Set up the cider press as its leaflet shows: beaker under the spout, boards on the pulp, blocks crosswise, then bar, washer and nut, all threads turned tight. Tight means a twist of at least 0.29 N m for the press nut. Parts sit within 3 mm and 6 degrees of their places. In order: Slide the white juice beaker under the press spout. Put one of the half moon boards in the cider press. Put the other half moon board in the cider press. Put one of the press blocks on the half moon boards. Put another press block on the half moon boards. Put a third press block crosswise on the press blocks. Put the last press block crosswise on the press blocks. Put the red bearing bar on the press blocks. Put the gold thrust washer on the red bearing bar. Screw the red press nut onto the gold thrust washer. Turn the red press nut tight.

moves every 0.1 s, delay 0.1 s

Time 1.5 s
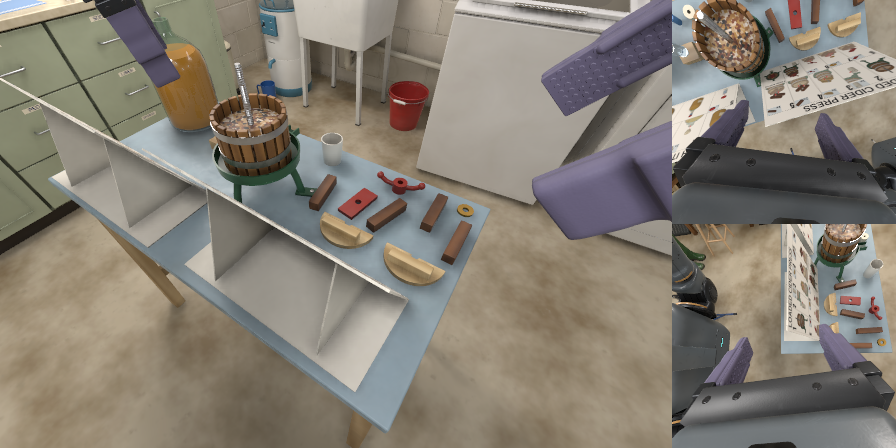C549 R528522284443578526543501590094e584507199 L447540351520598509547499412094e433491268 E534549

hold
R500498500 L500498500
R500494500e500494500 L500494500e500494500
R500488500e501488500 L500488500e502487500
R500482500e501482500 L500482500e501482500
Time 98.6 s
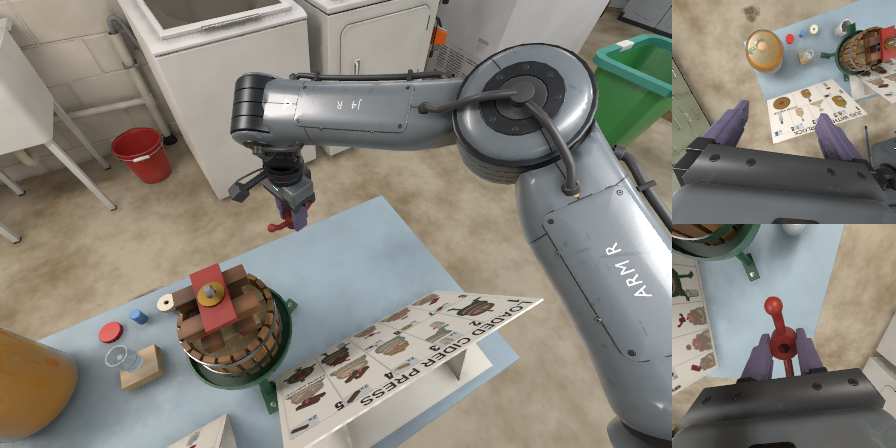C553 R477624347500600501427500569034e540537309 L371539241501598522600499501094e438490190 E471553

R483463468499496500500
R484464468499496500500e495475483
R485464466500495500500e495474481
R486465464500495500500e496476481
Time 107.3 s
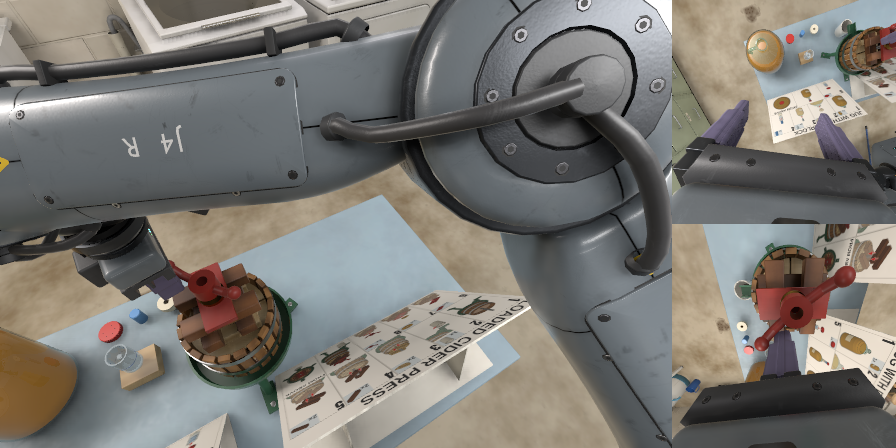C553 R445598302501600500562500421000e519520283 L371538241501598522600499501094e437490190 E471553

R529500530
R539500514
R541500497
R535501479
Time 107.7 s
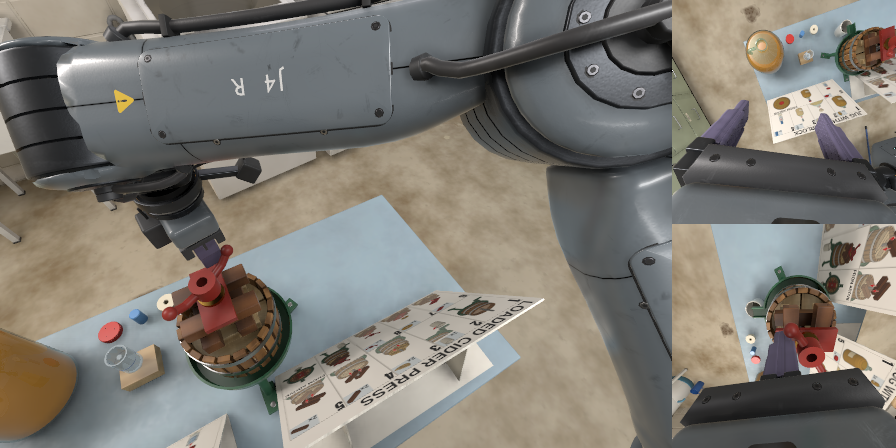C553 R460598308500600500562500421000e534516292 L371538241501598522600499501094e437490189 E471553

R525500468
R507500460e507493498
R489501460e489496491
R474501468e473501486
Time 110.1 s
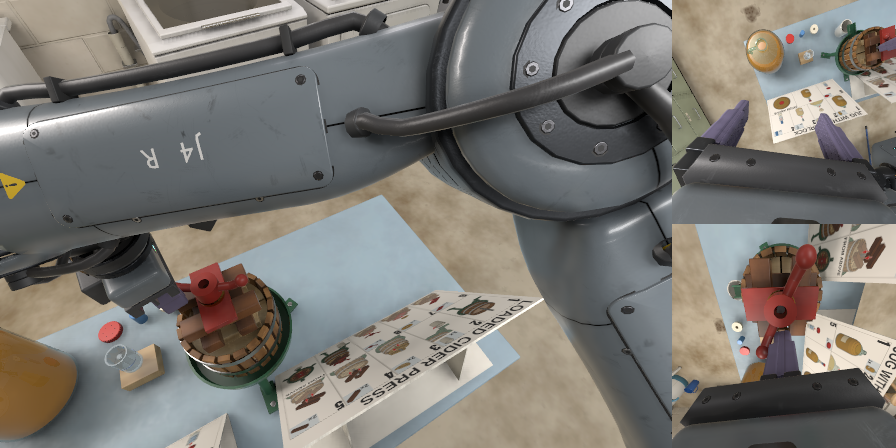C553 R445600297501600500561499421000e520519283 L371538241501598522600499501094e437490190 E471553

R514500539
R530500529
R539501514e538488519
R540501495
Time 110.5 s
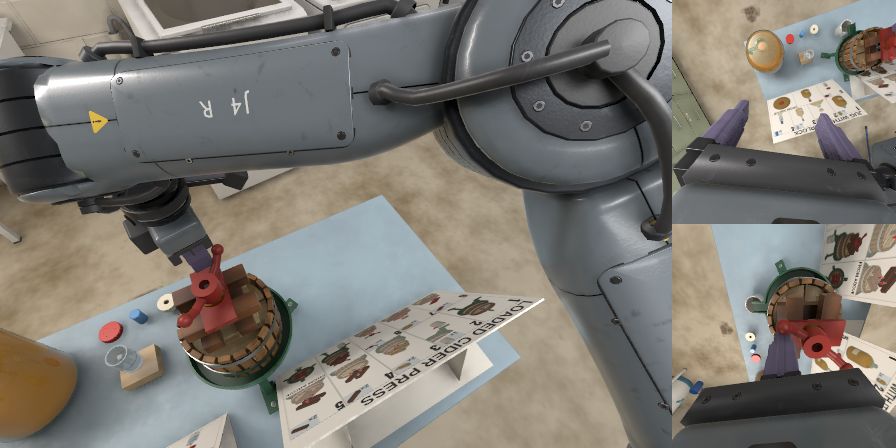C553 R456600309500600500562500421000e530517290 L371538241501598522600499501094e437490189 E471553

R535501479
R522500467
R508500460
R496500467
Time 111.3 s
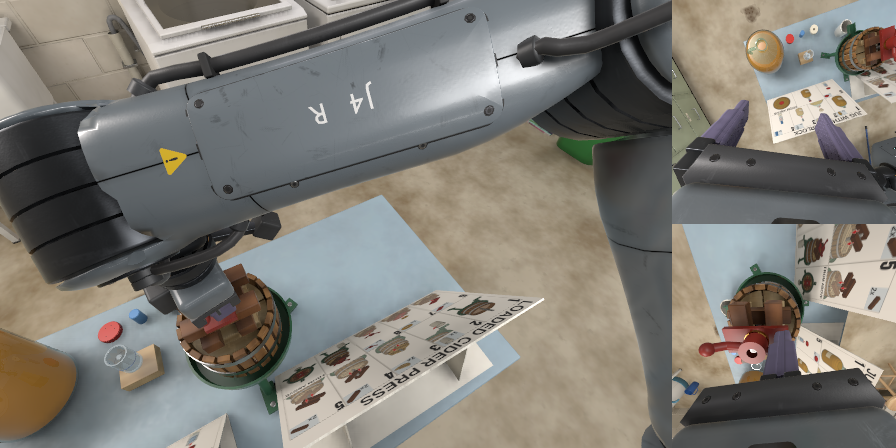C553 R463600290500600501561500421000e538514292 L371538241501598522600499501094e437490189 E471553

hold
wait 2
R499500500
R497500498e497497497
R495500497
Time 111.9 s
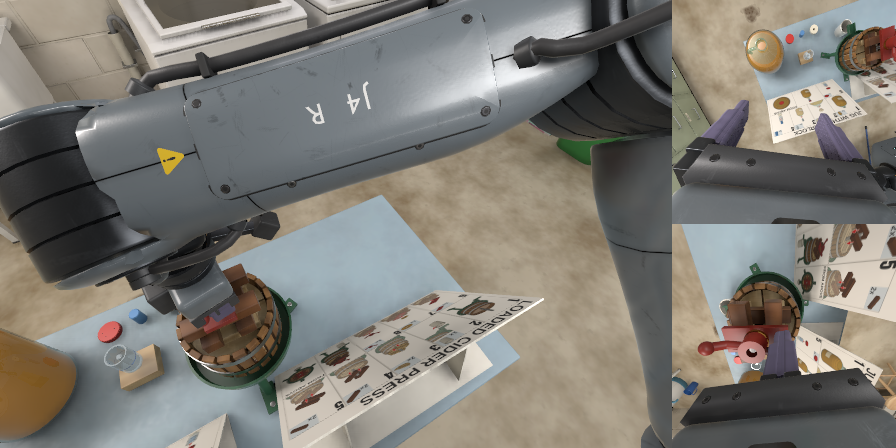C553 R462601290500600500562500421000e537514291 L371538241501598522600499501094e437490190 E471553

R495500496
R495500496
R495500497
R495500497
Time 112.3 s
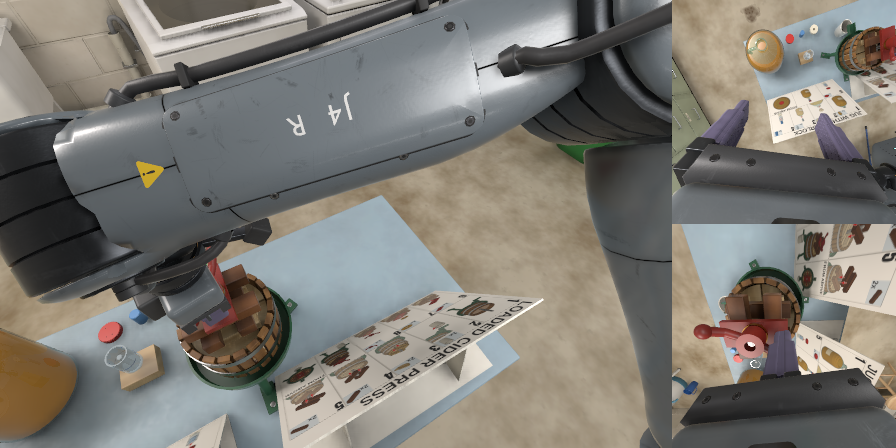C553 R460601289500600500562500421000e535514290 L371538241501598522600499501094e438490190 E471553

R495500497
R494500498
R494500499
R495500499
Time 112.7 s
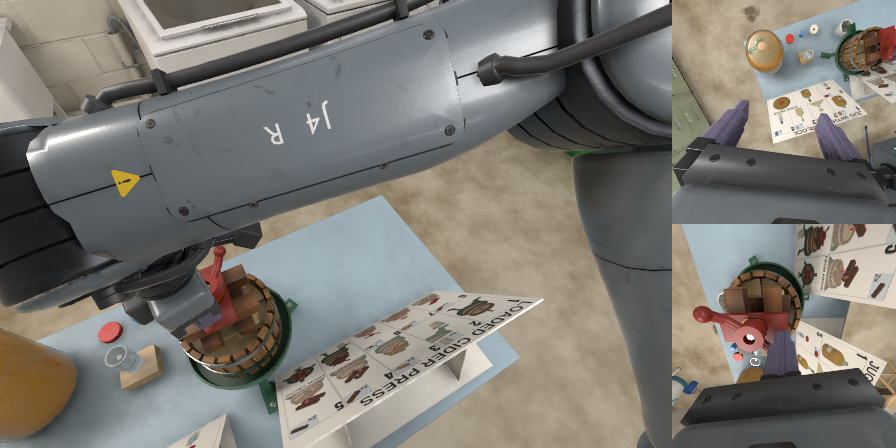C553 R458601288500600500562500421000e533515289 L371538241501598522600499501094e438490190 E471553

R495500499
R494500499
R494500499
R494500500
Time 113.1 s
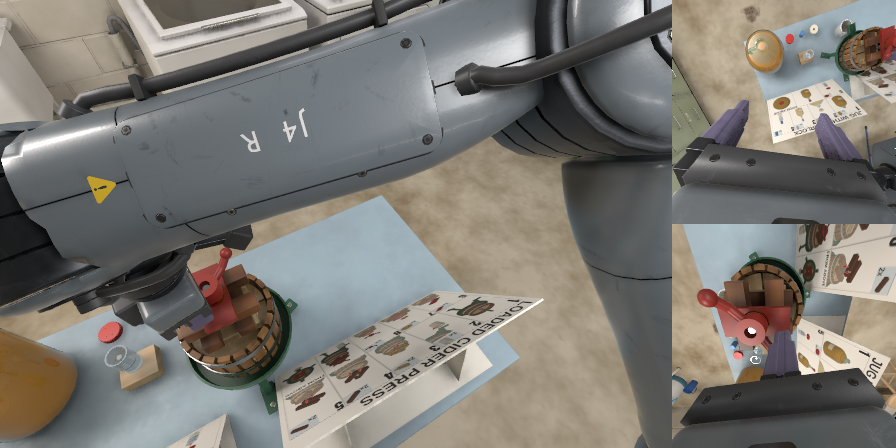C553 R456601288500600500562500421000e531515288 L371538241501598522600499501094e438490190 E471553

R494500500
R494500500
R494500500
R494500499
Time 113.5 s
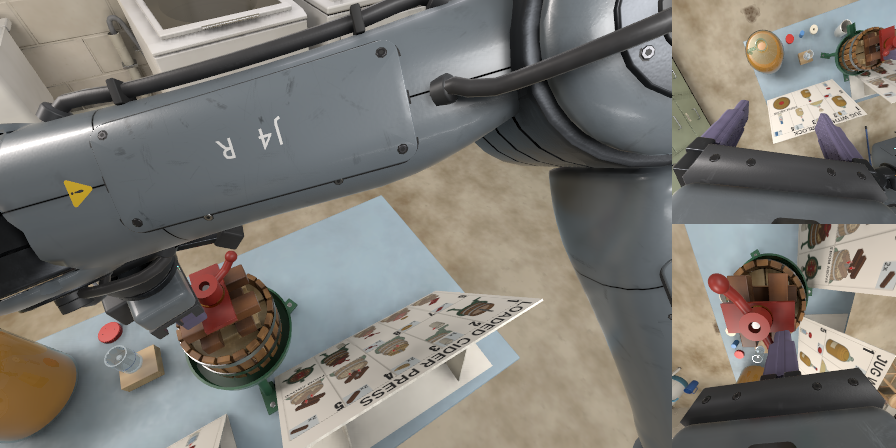C553 R453601288500600500561500421000e528516287 L371538241501598522600499501094e438490190 E471553

R493500499
R492500500
R492500500
R492500499
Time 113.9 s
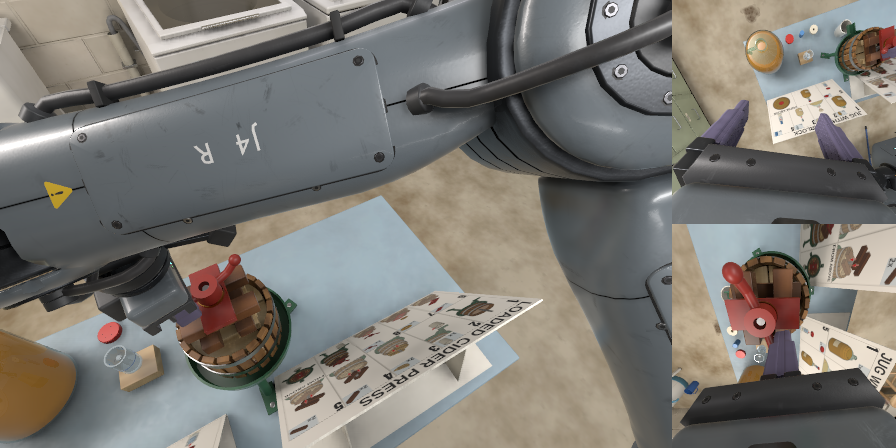C553 R452601289501600501561500421000e526516286 L371539241501598522600499501094e437490190 E471553

R492500500
R491500500
R490500500
R490500501
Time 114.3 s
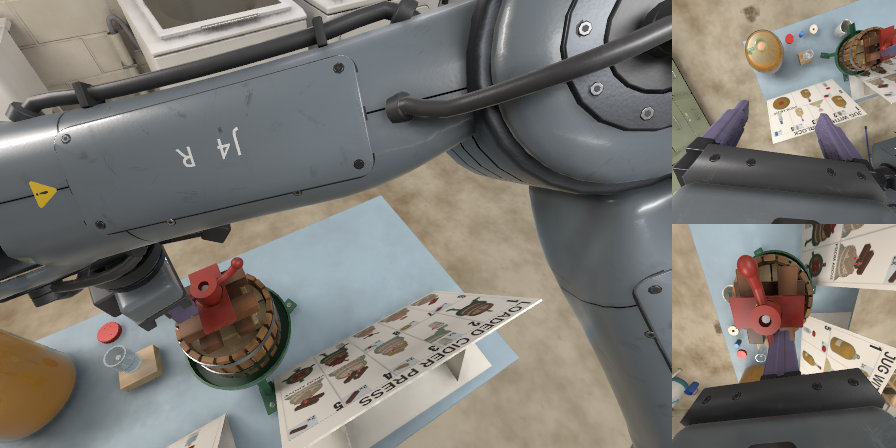C553 R450601290502600500561499421000e524517285 L371539241501598522600499501094e437490190 E471553

R489500502
R498499500500500500500
hold
hold
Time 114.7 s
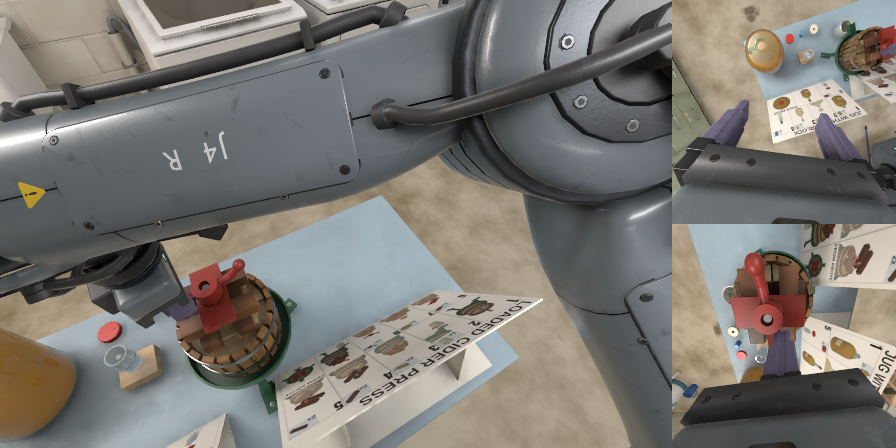C553 R450601290503600500560498420000e524517284 L371538241501598522600499501094e438490190 E471553

hold
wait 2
R498499499
R500493495500500503500
R502484492500500504506
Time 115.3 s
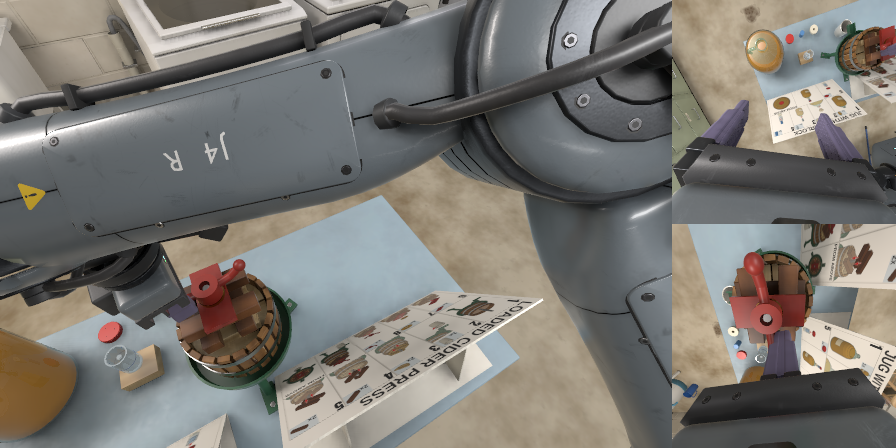C553 R450600289501600500560499420000e525516285 L371538241501598522600499501094e438490190 E471553

R505470497
R508461504501498501517
R518470518505496503500
R530486531508494504532e540485510
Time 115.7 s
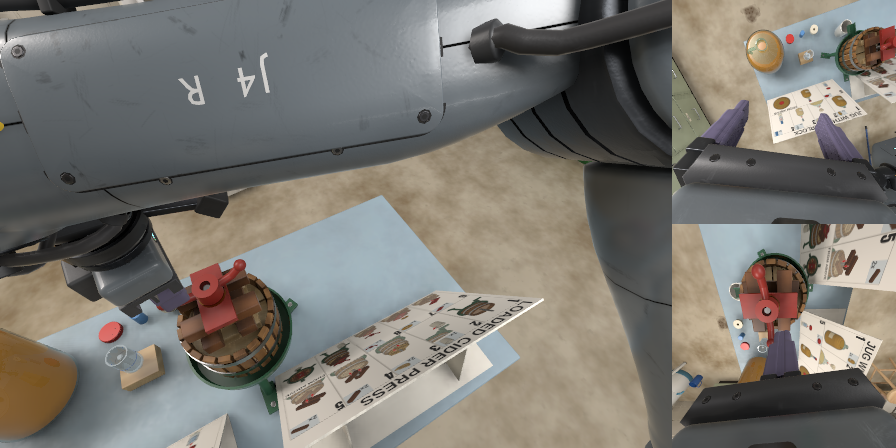C553 R455586292497600504563505422010e534509283 L371538241501598522600499501094e438490190 E471553

R536495536509493505500e547489515
R536498536509493506523e548494515
R536499536509493506500e549497514
R536498536509493506516e549500512
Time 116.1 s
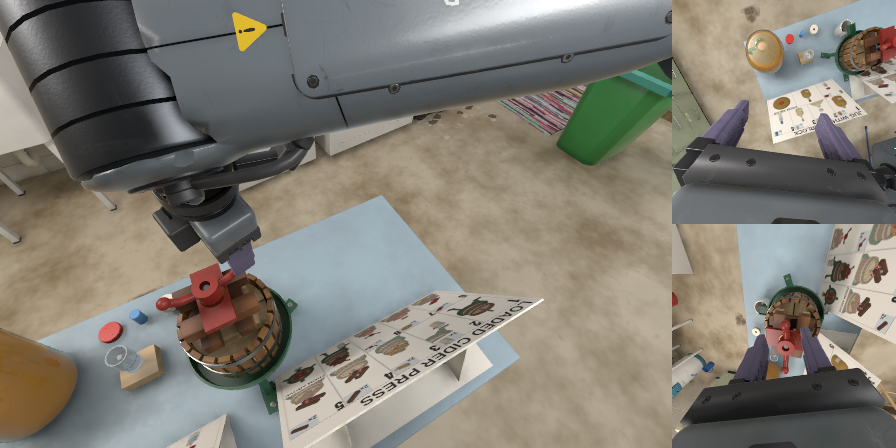C553 R471585308487598517570521431048e555506290 L371538241501598522600499501094e437490190 E471553

R535498536508493506500e550503511
R534498534508493506509e548506508
R527498528507494505500e540506505
R520499520505496504500
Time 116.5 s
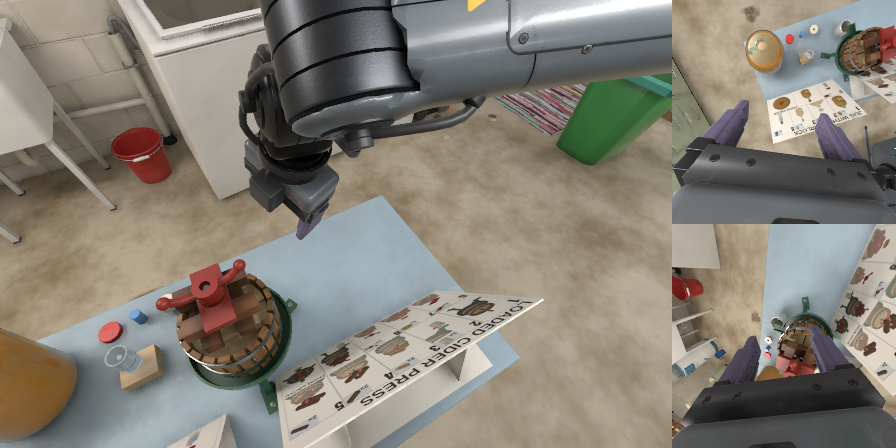C553 R485584323476593526574535442071e576508294 L371538241501598522600499501094e437490190 E471553

R510499510
hold
R500500500
hold
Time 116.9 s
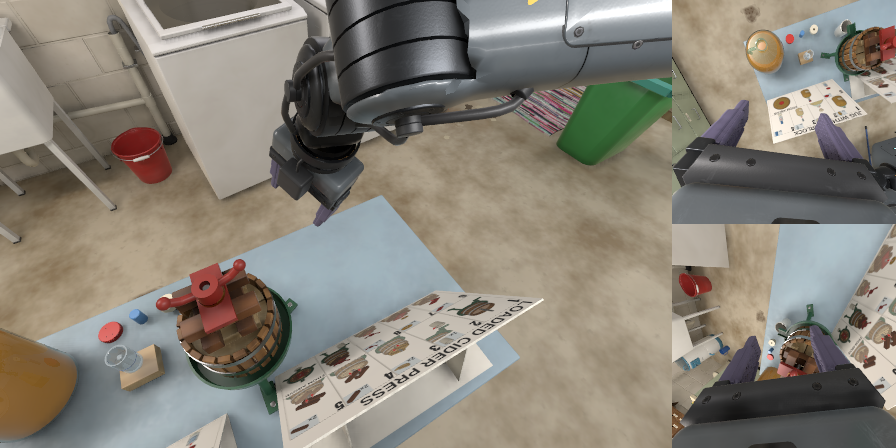C553 R488583326474592528574538444071e580509295 L371538241501598522600499501094e438490190 E471553

hold
hold
hold
hold
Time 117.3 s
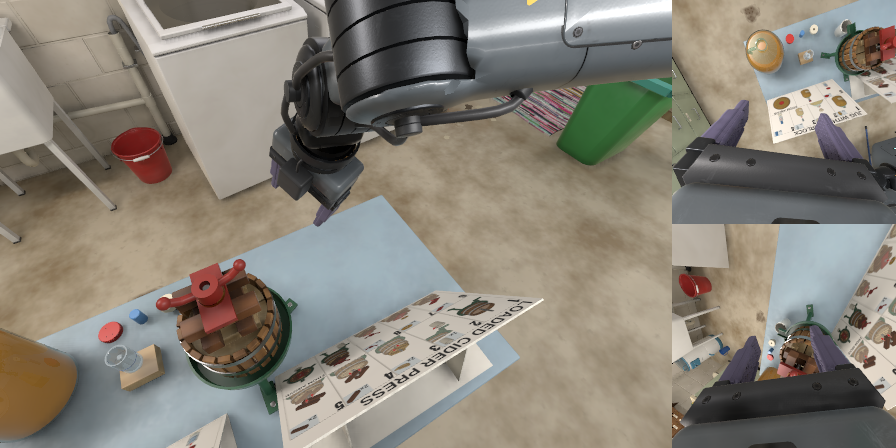C553 R488583326474592528574538444071e580509295 L371538241501598522600499501094e438490190 E471553

hold
hold
hold
hold
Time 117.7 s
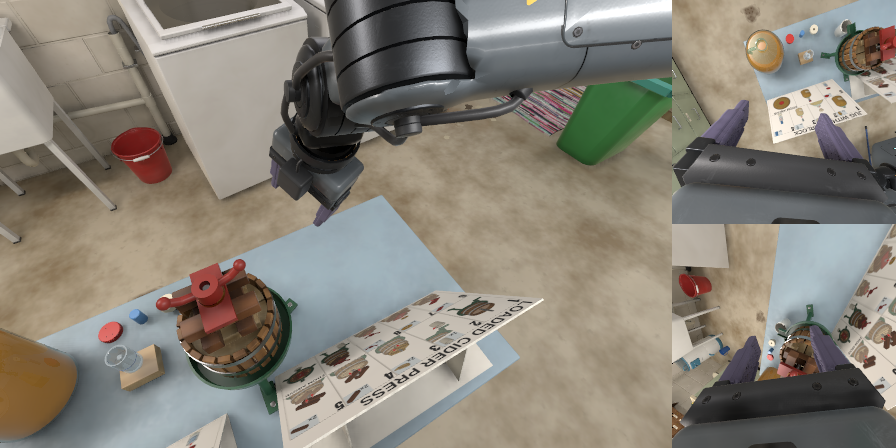C553 R488583326474592528574538444071e580509295 L371538241501598522600499501094e437490190 E471553

done
